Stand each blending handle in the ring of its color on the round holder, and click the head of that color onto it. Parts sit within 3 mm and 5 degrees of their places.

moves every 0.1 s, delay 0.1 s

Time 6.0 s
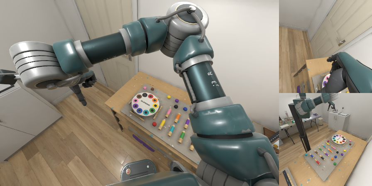C551 R442577315500600499482501598072t515488623i515605624m506544575r490540568l479538562e525523319

R507521505485502508500t500512501i500489501r500500499
R512531508477503513500t500513500i500487500
R517539508472505516500t500512500i500487500
R523546507469508518500t500513500i500487500
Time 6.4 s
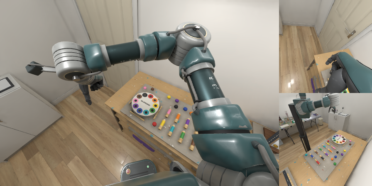C551 R445587316486596475483522596049t515503624i515590625m506544575r490540566l479539560e534534323

R528550504468510520500t500504500i500497500
R532550500468513520500t500515499i500486499m500500498r500500498l500500499
R535548496469515520500t500502500i500496500m500500499r499500500l500501500
R536543492470517520500t500503500m500500501r500500501l500500501
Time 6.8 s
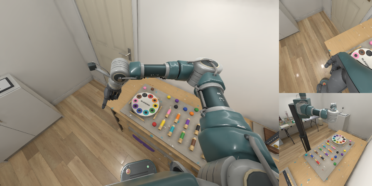C551 R456606317456568442486559580028t515516624i515576625m506544573r490540565l479539559e560560322

R537537490472519519500m500500501r500500501l500500501
R538528489473521519500
R537520490474523519500
R535510493474525518500
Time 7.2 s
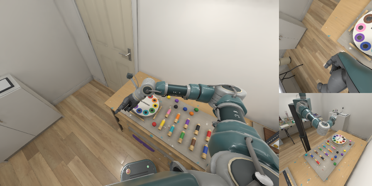C551 R470619313425527440485582555029t515516624i515577625m506544574r490540566l478539560e586579306

R533500497475525518500
R531492503477526518500
R530487509478528518500
R528483514478528517500
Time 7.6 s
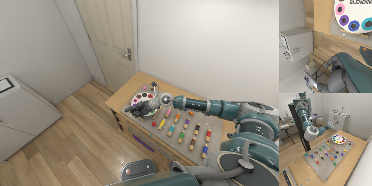C551 R485616316405484475476593529029t515516624i515577625m506544574r490540566l478539560e607581282

R528481520478529517500
R529480525478529517500
R531482529479530516500
R533485531479530515500
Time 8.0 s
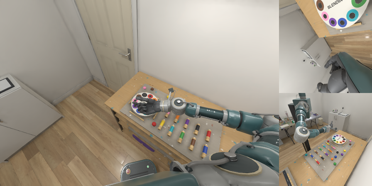C551 R496608326409463517465593514029t515516624i515577625m506544574r490540566l478539560e613579272

R535489533478530515500
R537493533478530515500
R540498532478531514500
R542503530478532513500
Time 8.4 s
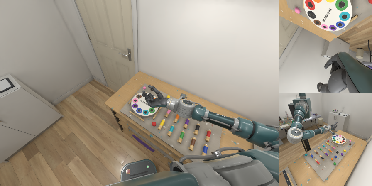C551 R512604342434459563451587505029t515516624i515577625m506544574r490540566l478539560e616581261

R544508526478532512500
R546513522477531512500e499511482
R547517518477531511500e499508487
R547520512476531510500e499505492
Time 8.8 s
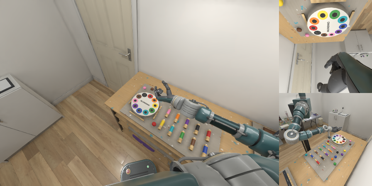C551 R533609353475478594438578502029t515516624i515577625m506544574r490540566l478539560e616585253

R547523507476531509500e500502496
R546526500476531509500
R545528494475531508500
R544528488474530507500
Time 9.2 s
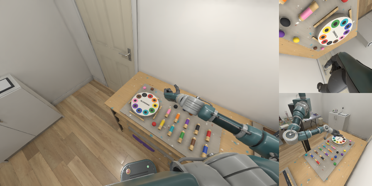C551 R554620356519511598430571506029t515516624i515577625m506544574r490540566l478539560e616586250

R541527483474529507500
R537526476473528507500
R534524471472528507500
R531521468471527508500
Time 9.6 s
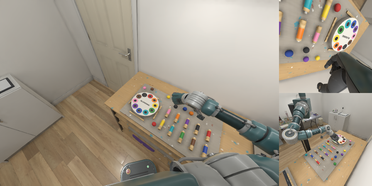C551 R573633347551548571426566509029t515516624i515577625m506544574r490540566l478539560e617583252

R527517466470525509500e502491504
R523513465470524510500
R521509466470523512500
R519504469470522514500
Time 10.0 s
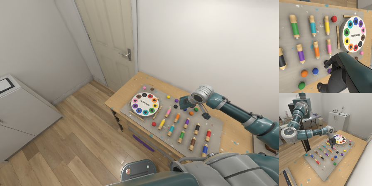C551 R584642332560576524420560510029t515516624i515577625m506544574r490540566l478539560e618579254

R519500473471521518500
R522498478474520522500e498508497
R528500482478520526500
R537505487484520528500
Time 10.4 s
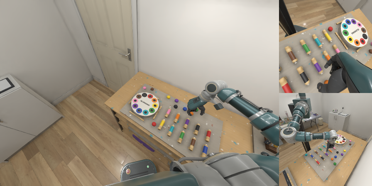C551 R592642320536590476410540515029t515516624i515577625m506544574r490540566l478539560e618579254

R546513489489521528500
R552524486495522524500
R552532481499522518500
R545536475500518511500
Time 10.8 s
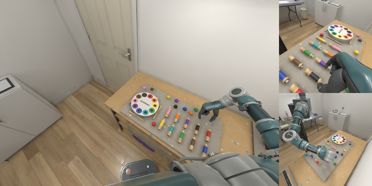C551 R610649314491591460408508539029t515516624i515577625m506544574r490540566l478539560e615587251

R535533475500514505500
R523525480500510502500
R514516486500506500500
R506507493
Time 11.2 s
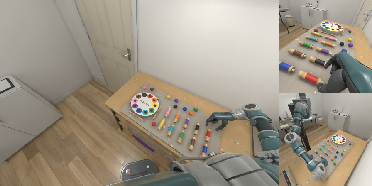C551 R623662306474590464417499556029t515516624i515577625m506544574r490540566l478539560e612593250

hold
hold
hold
hold
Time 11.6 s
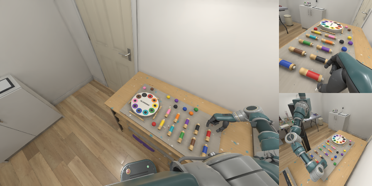C551 R624663305475590464418500557029t515516624i515577625m506544574r490540566l478539560e612594251

hold
R498498497
R497497497
hold
hold
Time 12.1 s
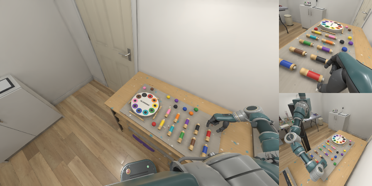C551 R624662305475590464418500557029t515516624i515577625m506544574r490540566l478539560e612594250

hold
R496508496t500504500i500497500
R494516492t500510500i500491500
R493521490t500512500i500489500
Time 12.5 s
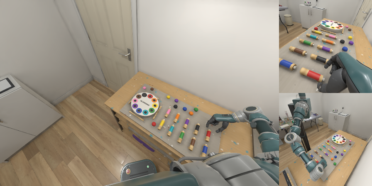C551 R623665304475590464418500557027t515518624i515576625m506544574r490540566l478539560e612594249

R494518491t500511500i500489500
R495512494t500510500i500490500
R496506496t500503499i500496499r500500499l500500499
Rt500507497i501492497m500500497r500500497l501500497
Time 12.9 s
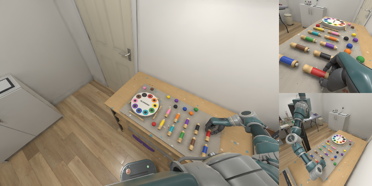C551 R622671302475590464418500557008t515530625i515564626m506544574r490540566l478539560e610598249

Rt501512496i502487496
Rt501513496m500500497r500500497l501501497
R498497499m500500497r500500497l501500497
R497487500501500500500m500500497r500500497l500500498
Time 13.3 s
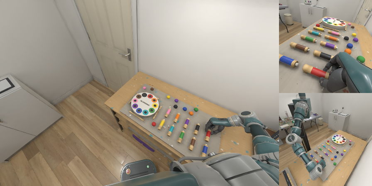C551 R621671301475590464418500557007t515531624i516563625m506544571r490540563l479540556e610598249

R494475504503501499500m500500497r500500497l500500498
R483469516507500495500m500500497r500500497l500500498e509485480
R469471529512500491500
R458477541517500488500m500500497r500501498l500501498
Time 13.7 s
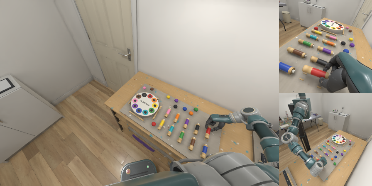C551 R617662307479593470418500557007t515531624i516563625m506544567r490540559l479540554e612594243

R454483547520501487500
R452486550521500487500m500500497
R451487550521500486500m500501498r500501499l500501499e497506505
R449488548521500486500
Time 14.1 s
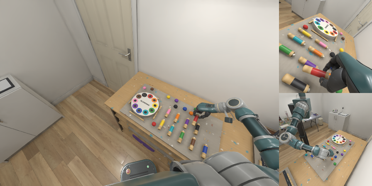C551 R599656327497600496418500557007t515531624i516563625m506544564r490541557l478541552e612595238

R447489545521500486500
R445489542521500486500r499501499
R442489540522500486500e487520519
R439489537522500486500e477533520
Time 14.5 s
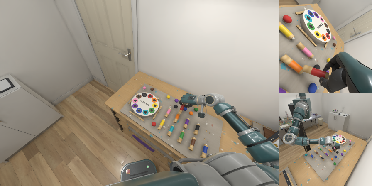C551 R579651346518595524418501557008t515531624i516563625m506545563r490542556l478541551e611597243

R436489534522500486500e465545520
R435488531522500485500e454550519
R433489528522500485500e444551518
R433489526522500485500e438547517
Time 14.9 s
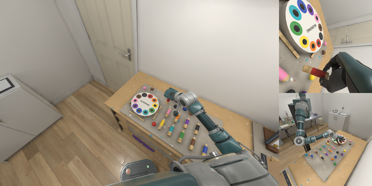C551 R554646360536579551418500557008t515531624i516563625m506545563r490542556l478541551e598614251

R433490524522500486500e435541515
R438491523520500487500e436532512
R446494520517500488500
R463504513512500491500
